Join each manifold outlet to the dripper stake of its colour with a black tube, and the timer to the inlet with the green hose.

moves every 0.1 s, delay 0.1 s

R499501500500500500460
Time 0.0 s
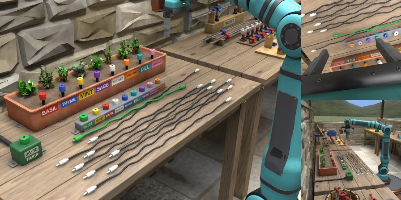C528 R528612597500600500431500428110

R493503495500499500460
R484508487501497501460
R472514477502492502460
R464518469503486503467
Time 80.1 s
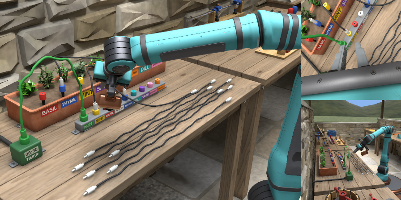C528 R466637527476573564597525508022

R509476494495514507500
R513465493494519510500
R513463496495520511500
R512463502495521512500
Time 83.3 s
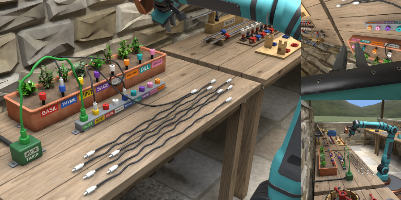C528 R523603586522576561437558449019

R524516532506522510500
R522520530506521510500
R521523528506521510500
R519527526507521510500
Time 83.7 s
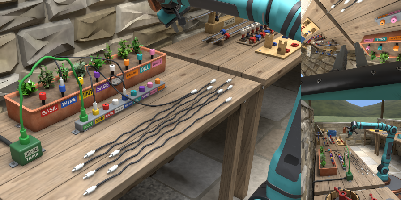C528 R531609597528576559419552472019

R517530524508521510500
R515533522508521509500
R514535520508521509500
R512537518508521509500
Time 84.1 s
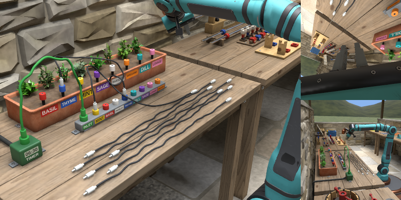C528 R537619605534574558410543498019

R511538516508521509500
R509538514509521509500
R509539514509521509500
R509539513510520509500
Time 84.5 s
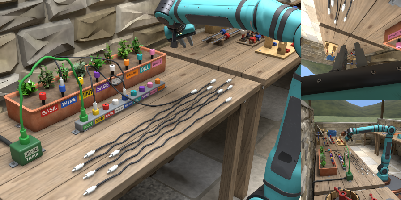C528 R541631610540573556408532525019

R509539513510520509500
R509539512510520509500
R509540511510520508500
R508542511511520508500
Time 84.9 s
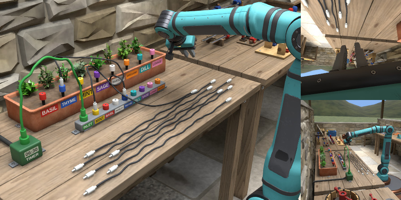C528 R545644614546571554415518549019

R507545510511520508500
R506549509509517507500
R505553507507513505500
R503547504504508503500
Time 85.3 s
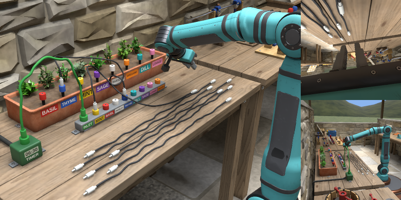C528 R547660617551569551427503568019

R501538502
R500523500
hold
hold
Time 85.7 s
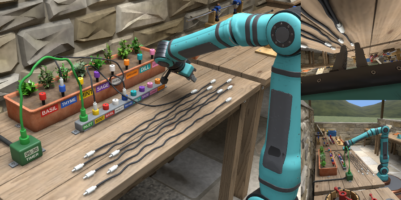C528 R548672618552569551430500572019

hold
hold
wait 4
R501509497500500501500
R504517494499500501500
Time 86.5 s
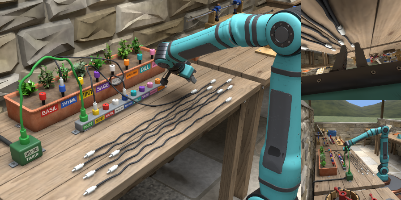C528 R548672618552569551430500572019

R505523492499500502500
R505522494
R503518496499500501500
R500513499
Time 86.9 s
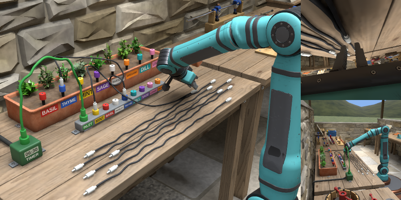C528 R550679615551570550430499572019

R497508502
R495505504
R494503505
R495503505
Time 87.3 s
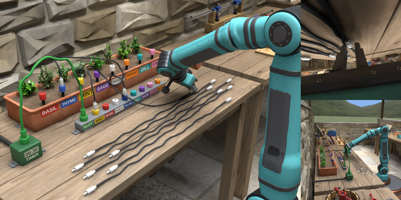C528 R549681616551570550430500572019

R496504504
R498506503
R499506501
R499505501
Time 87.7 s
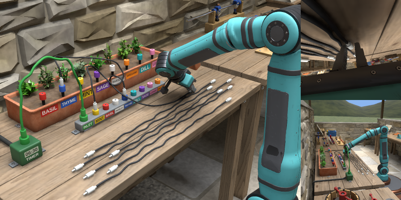C528 R548682617551570550430500572019

R499505501500500500497
hold
hold
hold
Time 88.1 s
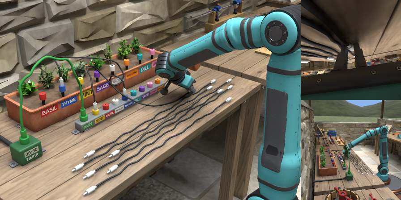C528 R548683617551570550430500572016

R500501500500500500484
hold
hold
hold
hold
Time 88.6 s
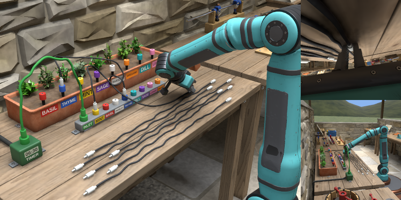C528 R548683617551570550430500572012

hold
R499490500
R499477501499500501500
R499460501498500502500
R499449501496501504500
R499441500494502507500
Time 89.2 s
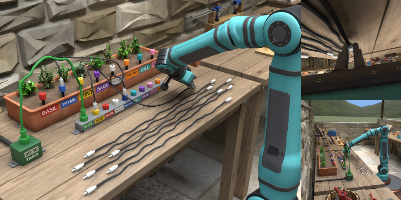C528 R548675617550572549430500572012

R499438500491503509500
R500436500490504511500
R500435501489504512500
R499435501489504512500
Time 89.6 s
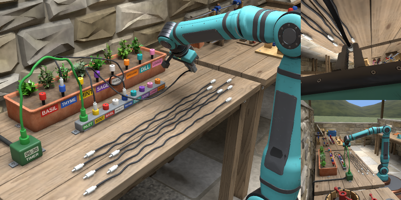C528 R548653617543581539433500574012

R498434501489504512500
R494435499490503512500
R488436498490503512500
R476440494490503513500
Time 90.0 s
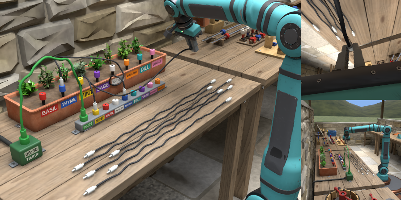C528 R547631617532591527436500577012

R464447491489504513500
R450459487489504513500
R440471485489504514500
R433484483489504514500
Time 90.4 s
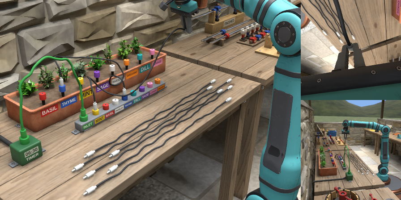C528 R535613613518597515440499580012

R430493482489504515500
R429499481489504515500
R428501481489504515500
R427502481489504516500
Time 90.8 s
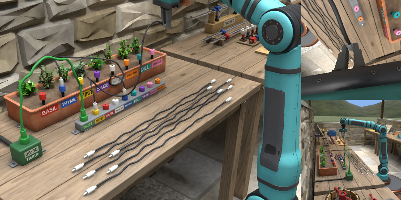C528 R512609607502600502443500582012

R427503482490504516500
R427503481490505516500
R427503481490505516500
R428503481490505516500
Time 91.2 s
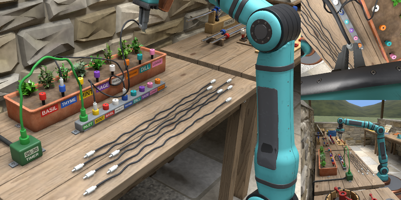C528 R488609600484598491447499585012

R428503481491504516500
R428502481491504516500
R428504481491504516500
R428507482491505517500
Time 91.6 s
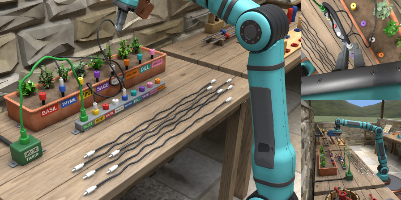C528 R464609594466592482451499587012

R430513482491505517500
R435525483491505517500
R442537485492504516500
R455550489493504515500
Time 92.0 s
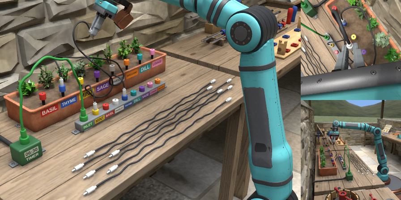C528 R442613587449582475456500590012

R468559493494503513500
R483561497496503509500
R492559499497502505500
R498549500
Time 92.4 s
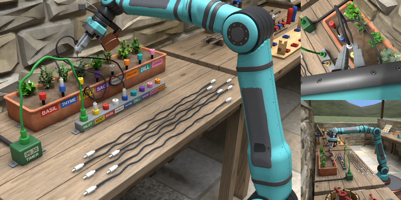C528 R431631585437572472459499591012

R499537501
R500523501
hold
hold
